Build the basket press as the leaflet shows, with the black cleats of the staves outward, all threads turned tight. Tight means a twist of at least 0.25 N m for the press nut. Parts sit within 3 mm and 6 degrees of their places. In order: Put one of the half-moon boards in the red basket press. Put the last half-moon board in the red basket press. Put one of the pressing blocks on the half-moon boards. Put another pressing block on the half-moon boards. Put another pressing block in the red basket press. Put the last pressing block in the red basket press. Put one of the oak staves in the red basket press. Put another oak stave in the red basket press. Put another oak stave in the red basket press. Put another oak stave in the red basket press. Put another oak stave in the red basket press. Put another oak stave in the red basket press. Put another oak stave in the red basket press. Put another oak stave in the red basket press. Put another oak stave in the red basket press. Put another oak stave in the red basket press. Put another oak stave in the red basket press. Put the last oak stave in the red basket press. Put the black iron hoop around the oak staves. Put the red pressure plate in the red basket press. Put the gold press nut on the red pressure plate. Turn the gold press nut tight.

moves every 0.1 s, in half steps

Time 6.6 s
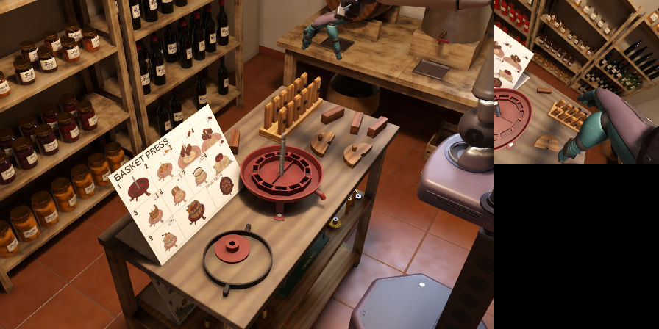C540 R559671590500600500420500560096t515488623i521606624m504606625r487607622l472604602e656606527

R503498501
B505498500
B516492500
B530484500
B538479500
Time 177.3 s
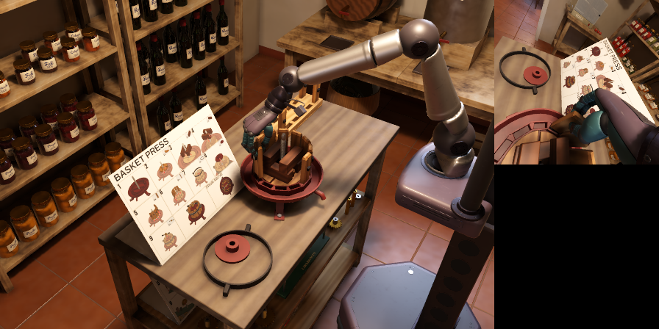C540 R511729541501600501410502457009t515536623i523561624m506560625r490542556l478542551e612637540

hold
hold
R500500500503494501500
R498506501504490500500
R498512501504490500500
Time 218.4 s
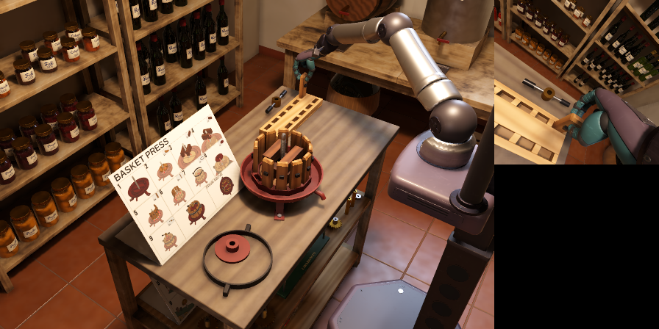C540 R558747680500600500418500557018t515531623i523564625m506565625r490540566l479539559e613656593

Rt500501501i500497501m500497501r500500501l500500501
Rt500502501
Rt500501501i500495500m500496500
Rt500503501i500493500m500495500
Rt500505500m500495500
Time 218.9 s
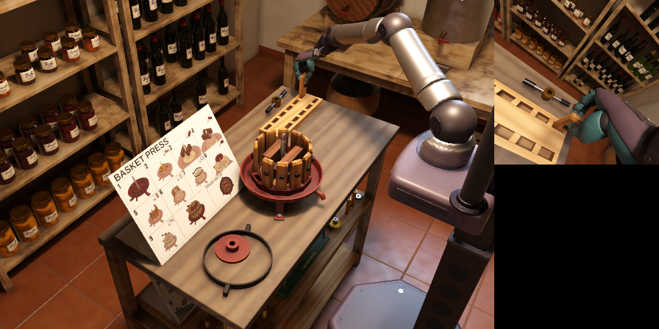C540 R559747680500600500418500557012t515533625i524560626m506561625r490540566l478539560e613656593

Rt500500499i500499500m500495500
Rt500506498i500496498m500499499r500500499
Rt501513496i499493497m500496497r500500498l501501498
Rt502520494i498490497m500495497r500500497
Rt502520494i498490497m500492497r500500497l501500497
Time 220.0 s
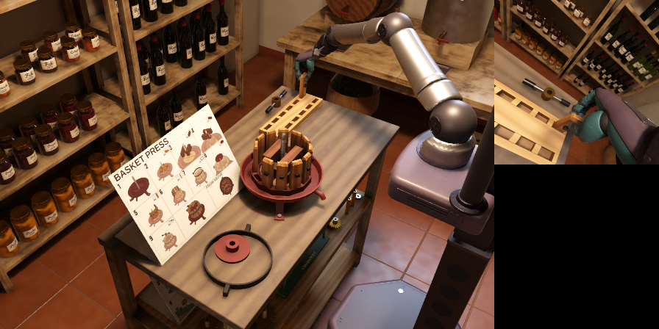C540 R559747680500600500418500557009t515534625i524558626m506559625r490540560l479540554e613656593

R501494497
R501476497
R502448496r500501498l500501498
R502410496500504500500
R501378494500512500500
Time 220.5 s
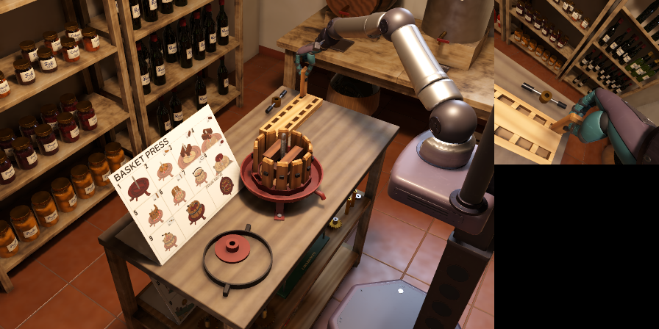C540 R559738680500600500419500558009t515534624i524558626m506559625r490541556l478541551e613652592

R498356489500522500500r499501499l500501499
R494348480500532500500
R490348466500538500500
R485352450500544500500
R477364427500548500500
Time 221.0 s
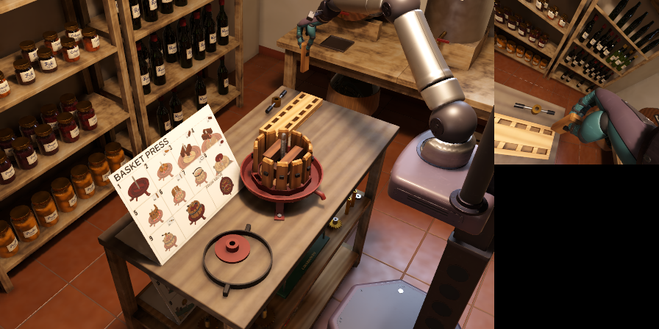C540 R557707674500600500436500577009t515534624i524558626m506559625r490542556l478542551e609632578

R470382405500550500500
R462414382500552500500
R457442366500556500500t503518494i497489496m500493497r500501500
R452470355500558500500e420460345
R450486351500558500500
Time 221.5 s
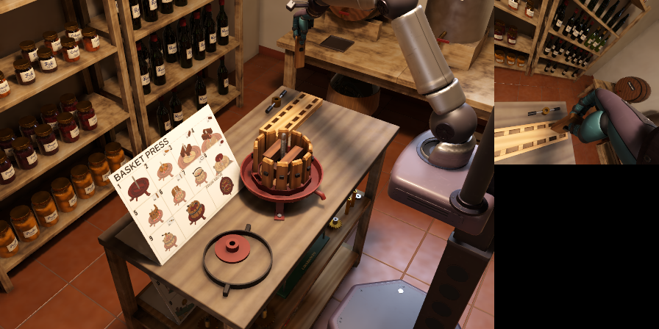C540 R548692649499600500471499596009t515534624i523558626m506559625r490543556l478542551e596615549

R451496349501560497500
R451498349501560497500
R452500350501562497500
R450500352499562498500
R450500352499562498500
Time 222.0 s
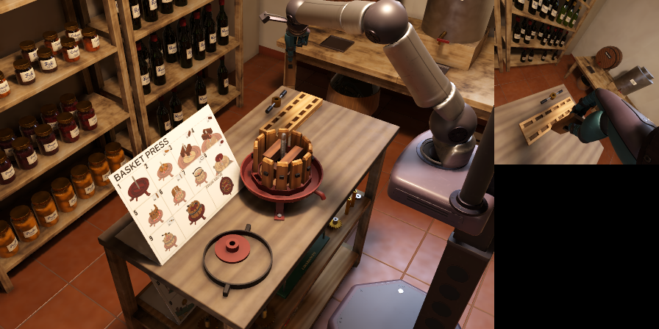C540 R537692617499600501515500599009t515534624i523558626m506559625r490543556l478542551e582616518

R449500350501562497500
R451500349501560497500
R451500349501560497500
R452500350499558498500
R452502350499556498500
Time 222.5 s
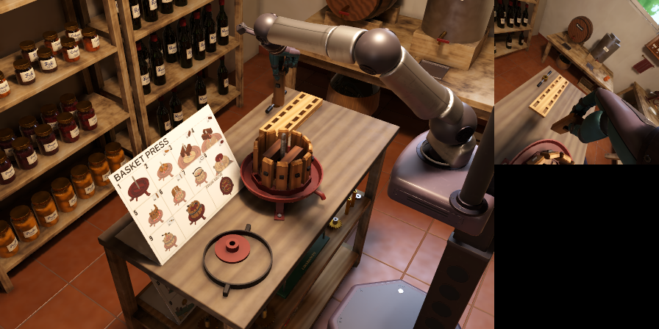C540 R527691586500600502556499583009t515534624i523558626m506559625r490543556l478542551e575624499

R449502350499554498500e470552450
R449502350498552497500e469554458
R451506349496548498500e471552466
R452514350496546498500
R455538360497542499500
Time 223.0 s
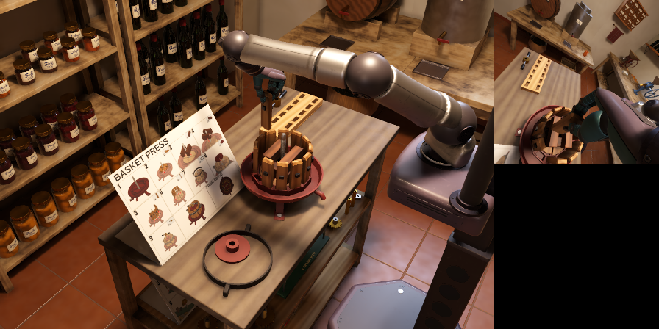C540 R517692558500600502580499560009t515534624i523558626m506559625r490543556l478542551e570634489

R460566378499538498500
R473604417499528498500
R487630454497518499500
R499634484
R502620496
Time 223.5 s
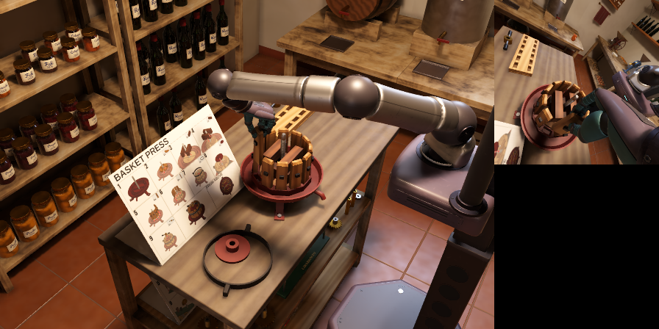C540 R511715541501600501590498543009t515534624i523558626m506559625r490543556l478542551e564646486

R504592500
R503566501
R503536501
hold
hold
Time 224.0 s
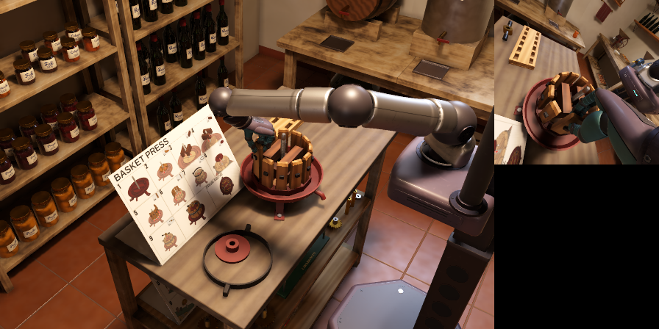C540 R511726541501600501590499543009t515534624i523558626m506559625r490543556l478542551e562651486

hold
hold
hold
R506498501
R507498503
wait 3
R500502500502502496500
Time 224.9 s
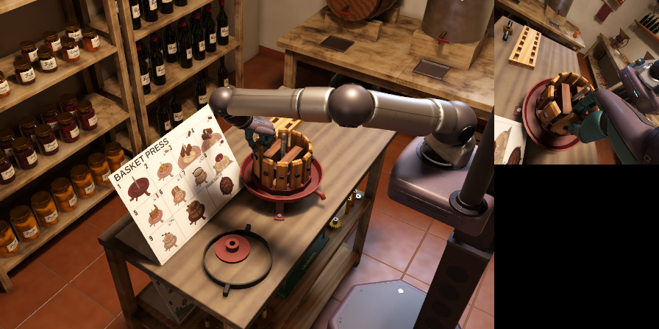C540 R511726541501600501590499543009t515534624i523558626m506559625r490543556l478542551e562651485

R498506501506504494500
R496508500507506493500
R496510500508508495500
R497512502
R501518502
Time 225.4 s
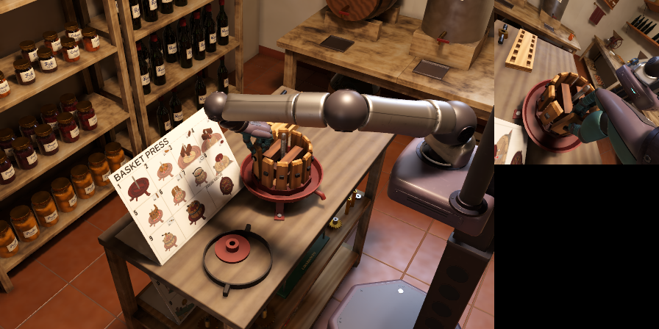C540 R510728541505600505592493539009t515534624i523558626m506559625r490543556l478542551e559656487

R503524501
R503526501500500500500
R503526501e493524497
R503524501
R504520500
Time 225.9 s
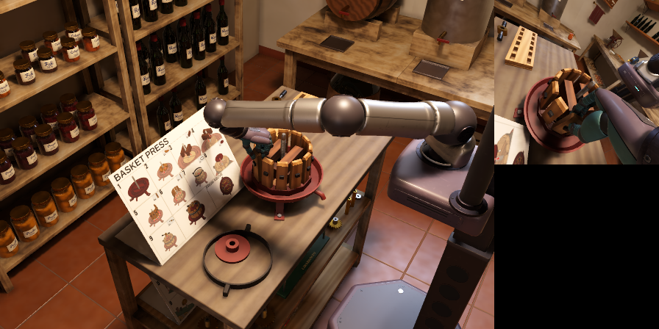C540 R510733542506600505592493539009t515534624i523558626m506559625r490543556l478542551e558660487

R504512500
R503506501
R503502501
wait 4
R503500501
hold
hold
Rt501509498i499494498m500496499
Rt500499500i500499500m500499500
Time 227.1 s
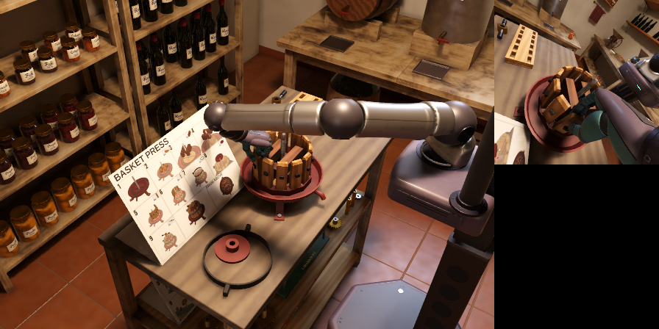C540 R510735542505600505592493539009t515534625i523558626m506559625r490543556l478542551e558661486

Rt500498500i500502500m500502500
Rt500496500i500505500m500505500
Rt500495500i500509500m500507500r500499502l500499501
Ri500507499r500497503l501497503
Rt500498499i500503499m500502500r500498506l500498504
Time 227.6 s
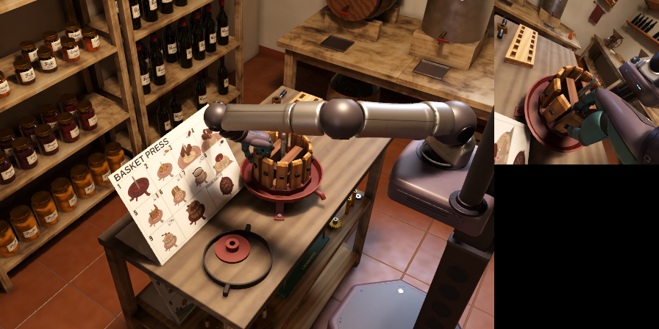C540 R510736542506600505592493539022t515528625i523565626m506565625r490542557l478541552e558661487

Rr500499504l501498506
R503488501t500501500r500500503
R503470501r500500502l501500504
R504444500r500500502
R503418498r500500502l500500502
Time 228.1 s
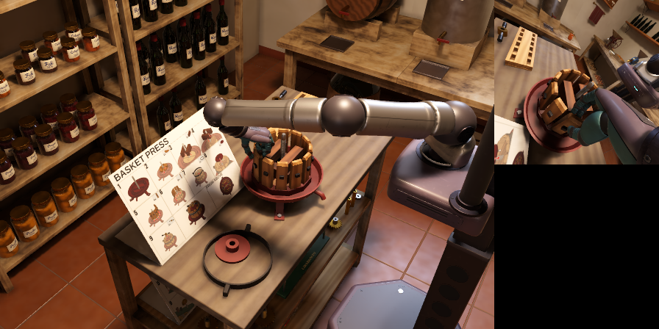C540 R510730542505600505592493539022t515529625i523566625m506565625r490541563l479539559e559659486

R502408489r500500502
R498412475r500500502
R495432463r500500502
R496454460
R498474471
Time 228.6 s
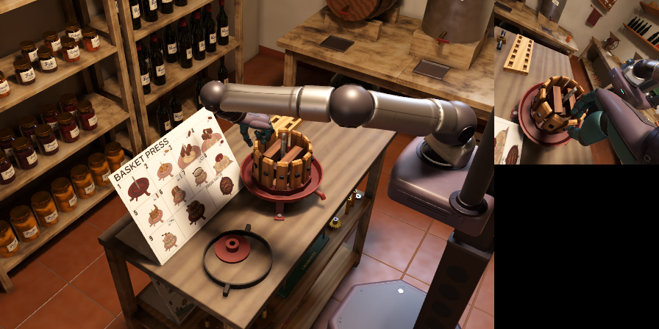C540 R509716536505600505592493539022t515529625i523566625m506565625r490540566l478539560e562651485

R501488483
hold
hold
hold
hold
